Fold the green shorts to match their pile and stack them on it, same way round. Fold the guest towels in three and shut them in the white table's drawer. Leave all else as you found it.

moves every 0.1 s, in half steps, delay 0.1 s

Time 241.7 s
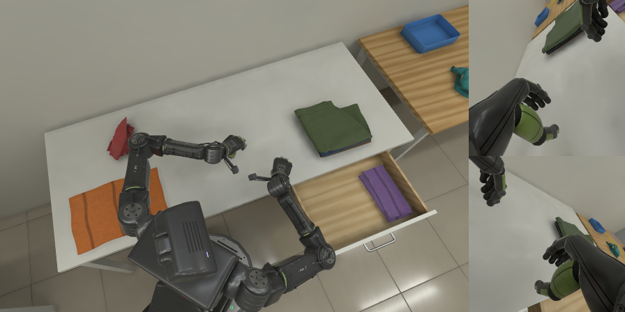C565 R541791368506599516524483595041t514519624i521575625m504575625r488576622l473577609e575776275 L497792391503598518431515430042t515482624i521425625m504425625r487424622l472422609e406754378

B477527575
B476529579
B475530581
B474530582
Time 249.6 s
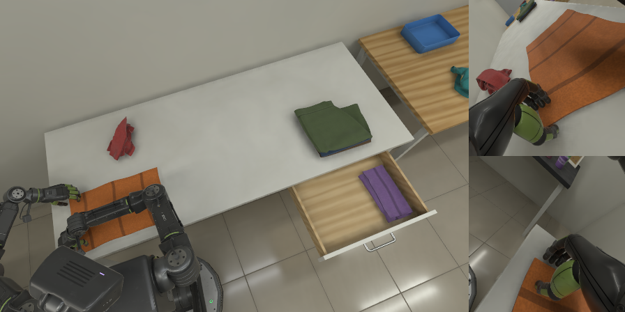C565 R333813292504600501407504463041t514519624i521575625m504575625r488576622l473577609e424767328 L311815340506600502407507463042t515482624i521425625m504425625r487424622l472422609e286759260

R502504500 L502504500
R502504500 Lt500500501
R502506500t501500500 L502506498
R502506500
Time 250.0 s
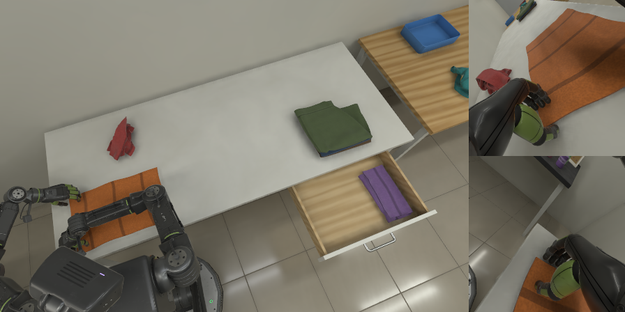C565 R332815292504600501407504463042t514518624i521575625m504575625r488576622l473577609e424768328 L311815341506600502407506463042t515482624i521425625m504425625r487424622l472422609e287759260

L502506498
hold
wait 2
Rm500501500 L504504497498502500500
R504504499500500498500 L504504499499502504500
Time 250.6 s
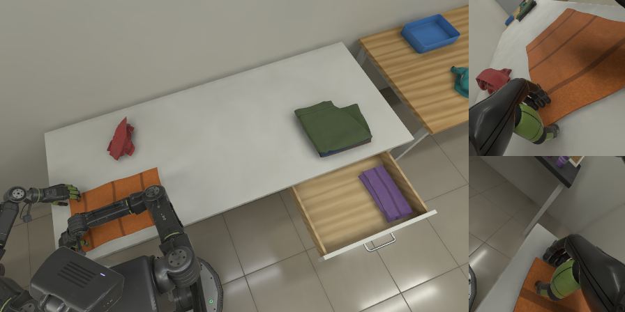C565 R332815291504600501407504463042t515518624i521575625m504575625r488576622l473577609e423768328 L311815341506600502407506463041t515481625i521425625m504425625r487424622l472422609e287759260

Rm500501501 L504504499499500504500
Rt501501500
L502504498
hold
Rt502501501
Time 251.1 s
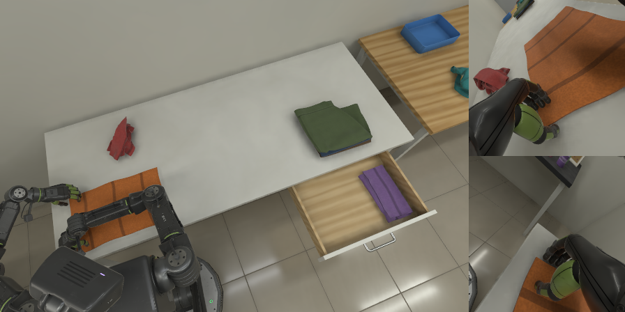C565 R332815292505600501407505463042t515518624i521575625m504575625r488576622l473577609e423767328 L311815341503600501407504463042t515482625i521425625m504425625r487424622l472422609e287758261

Rm500502501
hold
Li500501501
Rt502501500
Rt501505499i500499500m500499500r500494500l499494500 Lt500495499i500501500m500501500r500506500l500506500
R506506501t501510498i500496500m500498500 L504504499t501486498i500506499m500504500
R508504501t502520496i500491499m500495499l500496500 L506504499t502476494i500511497m500506499r500505500
R509504502t503533489i500484496m500490497r500498500l500498500 L506504499t503466488i499519495m500510497r500503500l501503500
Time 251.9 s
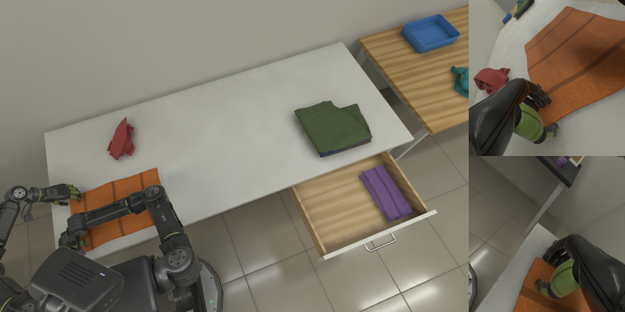C565 R333815292505600501407505463037t515522624i521573625m504575625r488571622l472573609e423767328 L311815341504600501407504463035t515476624i521426625m504426625r487429622l472427609e287759261

Rt504537483i500480493m500487496r500497500l500497500 L504504499t504467485i499521494m500512497r500504500l501504500
R506502499t503524489i500485496m500490498r500495500l500495500 L506502499t502482491i500514496m500509498r500505500l500505500
R508500499t502515493i499486496m500492499r500495500l500495500 L506504499t501486493i500514496m500507499r500505500l500505500
R508502501t502512495r500495500l500496500 L506504501t501489496i500512497m500504500r500505500l500505500
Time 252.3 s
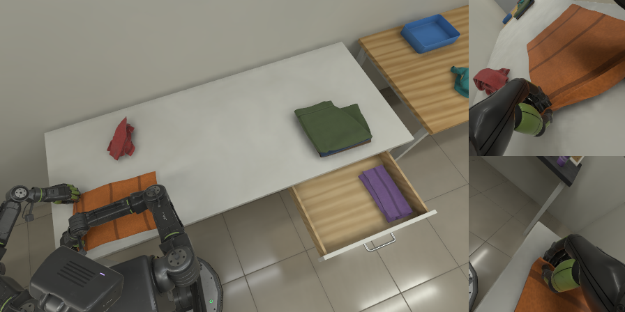C565 R333815292505600501407505463001t517548617i521563623m504565623r488567622l472569609e424768328 L312815341504600501407504463001t517453618i521437623m504438622r488434622l473432610e287759261

R508504501t502515493i499484495m501491498r500496500l500496500 L506504501i499513497m500504500r500504500l500505500
R508504501t501511495i500486496m501493498r500497500l500496500 L506504501498500502500t500491497i499511497r500503500
R509506502502500498500t503518490i500482494m501490497r500497500 L506506501t501486494i499515496m500505499r500503500l500503500
R511506502t502518491l500498500 L508506501t501487494i500514496r500503500l500502500
